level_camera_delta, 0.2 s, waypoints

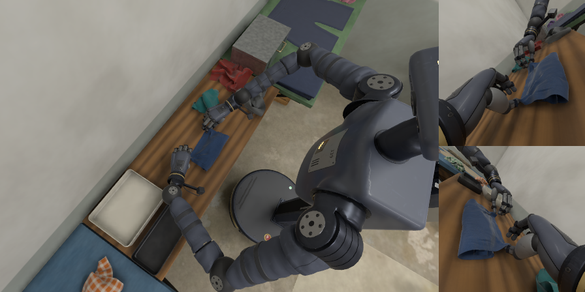R 3 844 432, -46 83 -31, -68 -56 -47, 15, tips 15 32 124, 24 62 126, 6 62 125, -10 41 66, -21 39 59. L -84 845 298, 7 83 56, -11 56 -82, 15, tips 15 -32 124, 21 -62 125, 4 -62 125, -13 -62 121, -28 -64 109. Base. Camera 876, 6 92 38, 100 -7 0

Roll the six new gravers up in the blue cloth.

R500500500500500500503t500499500i500501500m500501500r500500500l500500500 L500500500500500500502t500501500i500498500m500498500r500499500l500499500 B500500500
